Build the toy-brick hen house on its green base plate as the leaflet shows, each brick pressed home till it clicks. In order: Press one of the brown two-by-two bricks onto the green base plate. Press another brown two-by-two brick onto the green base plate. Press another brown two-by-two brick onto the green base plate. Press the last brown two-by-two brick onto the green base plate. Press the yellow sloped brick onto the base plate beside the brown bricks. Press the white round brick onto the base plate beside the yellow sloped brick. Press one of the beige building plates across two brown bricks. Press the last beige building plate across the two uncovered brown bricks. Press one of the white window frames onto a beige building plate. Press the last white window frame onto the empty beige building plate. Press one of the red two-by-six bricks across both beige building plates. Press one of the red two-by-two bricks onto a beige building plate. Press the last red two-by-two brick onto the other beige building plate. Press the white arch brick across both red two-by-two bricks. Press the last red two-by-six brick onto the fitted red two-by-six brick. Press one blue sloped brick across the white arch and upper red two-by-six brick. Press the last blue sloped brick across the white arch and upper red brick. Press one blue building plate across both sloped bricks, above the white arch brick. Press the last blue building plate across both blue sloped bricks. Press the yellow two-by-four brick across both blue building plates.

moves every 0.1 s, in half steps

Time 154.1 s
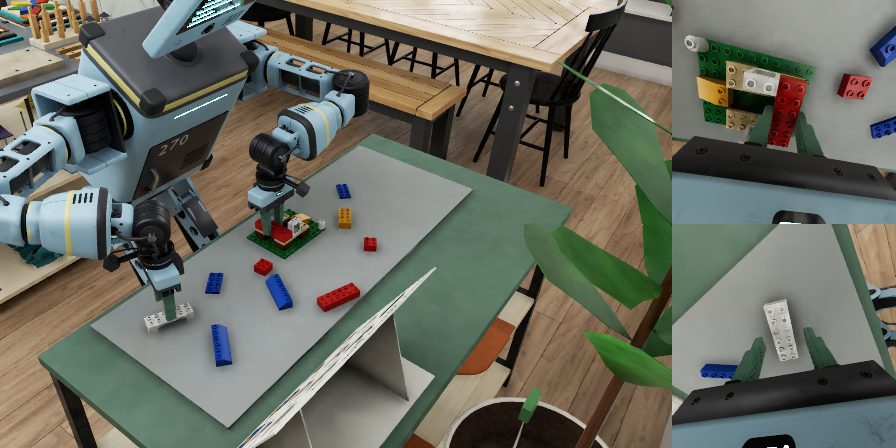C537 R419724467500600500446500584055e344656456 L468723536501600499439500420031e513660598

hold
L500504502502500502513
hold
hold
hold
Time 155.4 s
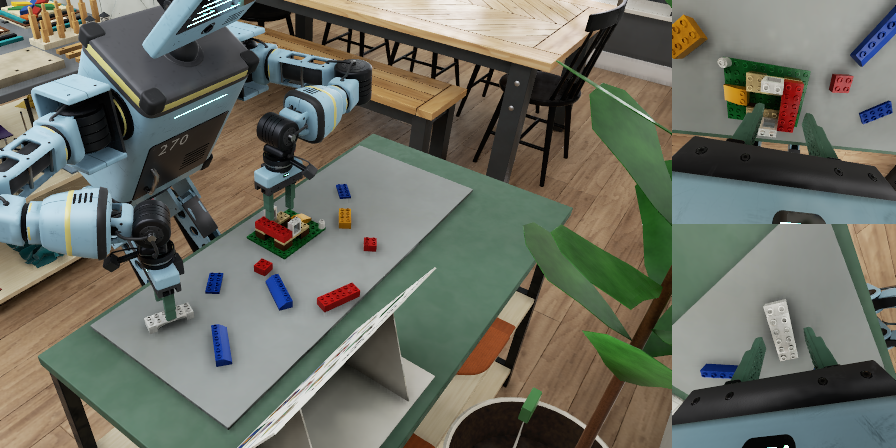C537 R419724467500600500446500584055e344656456 L474710536500600500432500427055e515653602

L580500498500536500500e514498531
L584502498500538500500e512500527
L584504496500538500500e510500523
L584506496502538500500
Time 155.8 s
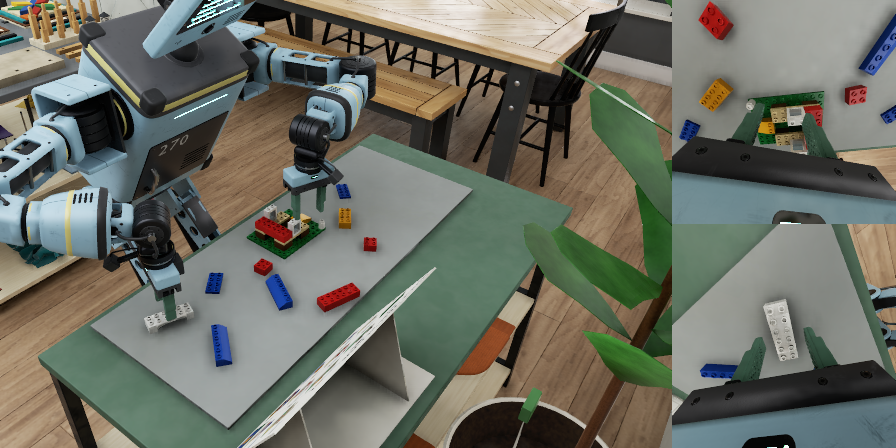C537 R419724467500600500446500584055e344656456 L492710535500600500415500448055e518653608

L586508497500538500500
L584510498500538500500
L584514498500538500500
L582518496500540498500
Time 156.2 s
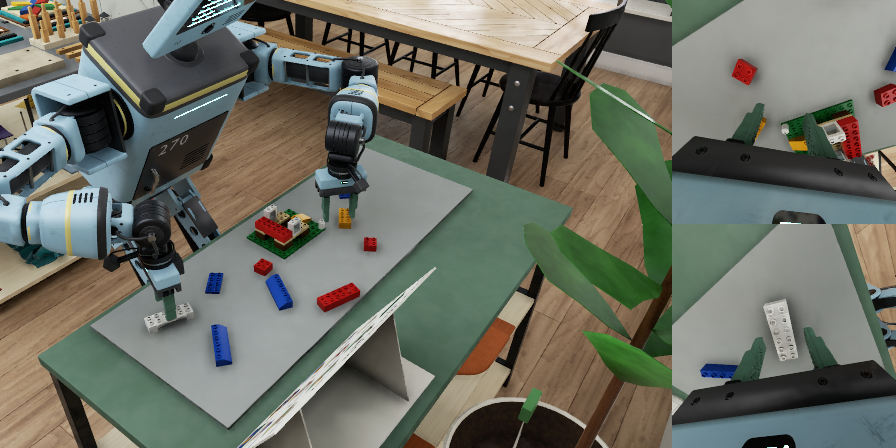C537 R419724467500600500446500584055e344656456 L510712535499600500404499474055e519655611

L578524496500538498500
L574530496500534500500
L558534498500526500500
L538534499500518498500
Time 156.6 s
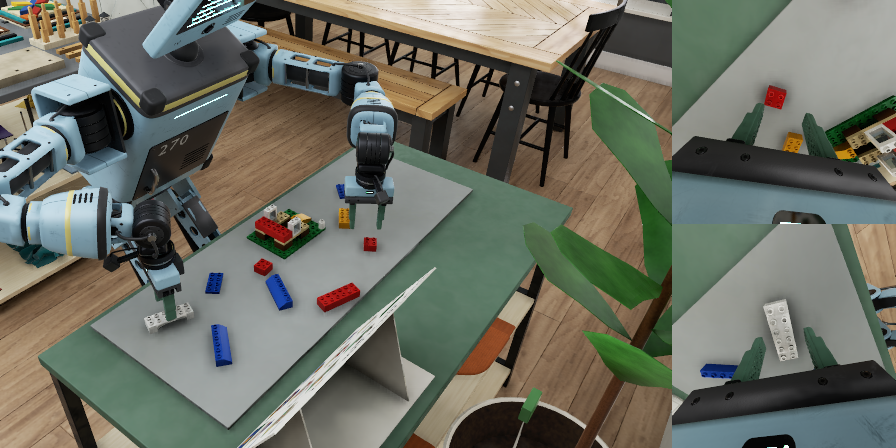C537 R419724467500600500446500584055e344656456 L526718534499600500400499498055e519659611

L522530498500510498500e498508496
L510522499
L502512500500502500500
L500506500
